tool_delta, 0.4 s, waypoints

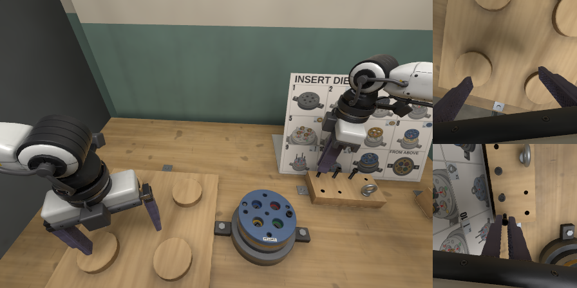R 292 421 364, 0 100 0, -34 0 -94, 12. L -194 431 180, 0 100 0, 94 0 35, 128. Base. Camera 501, 0 68 73, 100 0 0

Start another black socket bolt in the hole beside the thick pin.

R494509429500500487488 L500500500500500501500 B500500500
